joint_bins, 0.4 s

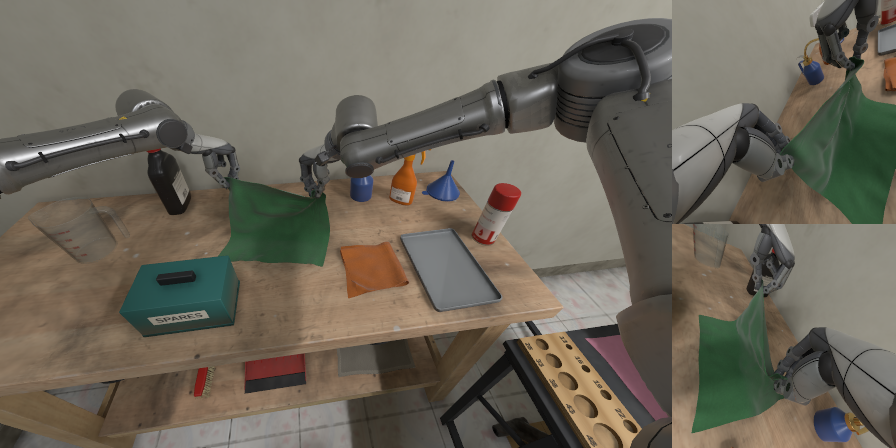R joints 100 48 -104 103 70 -36 53, 710 -40 328, 0 0 -100, 80 60 0, 0, tips 18 45 133, 25 60 135, 7 59 134, -11 47 61. L joints 81 56 -74 89 89 -50 8, 770 187 338, 0 0 -100, -74 68 0, 0, tips 18 -45 133, 25 -59 135, 7 -57 134, -11 -47 60. Torso joints 750. Base. Head -8 42. Camera 140 -11 734, 73 -10 -67, -14 -99 0

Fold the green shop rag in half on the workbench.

121 121 126 109 135 136 114 0 128 128 128 128 128 128 128 128 128 128 128 128 128 113 125 103 136 132 112 0 128 128 128 128 128 128 128 128 128 128 128 128 128 128 128 128 128 128
